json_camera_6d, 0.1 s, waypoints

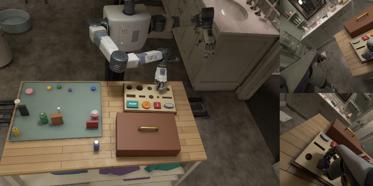R 137 -47 1469, -17 62 77, 6 79 -61, 27, tips 15 26 124, 24 68 125, 6 68 125, -10 43 56, -22 42 51. L 397 -275 1398, -15 61 77, -33 -77 54, 96, tips 15 12 123, 21 -106 124, 4 -106 125, -13 -107 122, -28 -104 102. Base. Camera 1153, 15 -61 -77
{"right": {"position": [0.137, -0.047, 1.469], "rotation": [0.984, 0.053, 0.169, 0.063, 0.786, -0.614], "gripper": 0.027, "thumb": [0.015, 0.026, 0.124], "index": [0.024, 0.068, 0.125], "middle": [0.006, 0.068, 0.125], "ring": [-0.010, 0.043, 0.056], "little": [-0.022, 0.042, 0.051]}, "left": {"position": [0.397, -0.275, 1.398], "rotation": [-0.931, 0.174, -0.322, -0.332, -0.770, 0.545], "gripper": 0.096, "thumb": [0.015, 0.012, 0.123], "index": [0.021, -0.106, 0.124], "middle": [0.004, -0.106, 0.125], "ring": [-0.013, -0.107, 0.122], "little": [-0.028, -0.104, 0.102]}, "base": [0.000, 0.000, 0.000]}

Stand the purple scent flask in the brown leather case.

{"right": {"position": [0.137, -0.047, 1.469], "rotation": [0.984, 0.053, 0.168, 0.063, 0.785, -0.616], "gripper": 0.013, "thumb": [0.016, 0.039, 0.121], "index": [0.022, 0.061, 0.123], "middle": [0.006, 0.060, 0.122], "ring": [-0.011, 0.043, 0.055], "little": [-0.021, 0.041, 0.052]}, "left": {"position": [0.396, -0.275, 1.399], "rotation": [-0.931, 0.174, -0.321, -0.332, -0.770, 0.545], "gripper": 0.096, "thumb": [0.015, 0.012, 0.123], "index": [0.021, -0.106, 0.124], "middle": [0.004, -0.106, 0.125], "ring": [-0.013, -0.107, 0.122], "little": [-0.028, -0.104, 0.102]}, "base": [0.000, 0.000, 0.000]}
